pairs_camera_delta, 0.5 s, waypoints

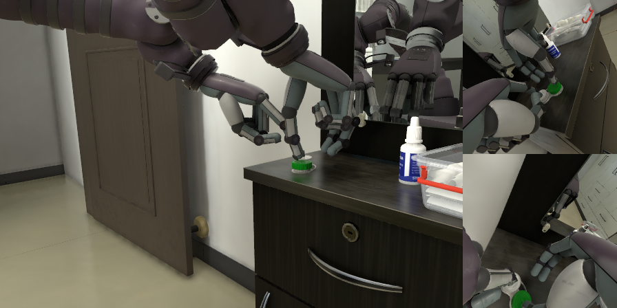R 124 -9 635, 4 96 28, 94 -13 33, 37, tips 15 16 140, 23 68 140, 6 68 140, -9 33 70, -22 32 62. L 35 6 699, 22 96 19, -97 18 18, 0, tips 35 -89 105, 30 -120 139, 5 -32 67, -9 -30 61, -22 -30 56. Camera 789, -4 -98 -21

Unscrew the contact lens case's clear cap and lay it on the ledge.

R: position x=-11 y=+0 z=+2 rotation rx=+0.2 ry=+9.4 rz=+2.0 grip=+1 thumb thumb_x=+0 thumb_y=+0 thumb_z=+0 index index_x=+1 index_y=+0 index_z=+0 middle middle_x=+0 middle_y=+0 middle_z=+0 ring ring_x=+0 ring_y=+0 ring_z=+0 little little_x=+0 little_y=+0 little_z=+0 | L: position x=-2 y=+6 z=+0 rotation rx=+0.3 ry=-0.1 rz=+1.5 thumb thumb_x=+0 thumb_y=+0 thumb_z=+1 index index_x=-2 index_y=+11 index_z=+4 middle middle_x=+0 middle_y=+0 middle_z=+0 ring ring_x=+0 ring_y=-1 ring_z=+0 little little_x=+0 little_y=+0 little_z=+0
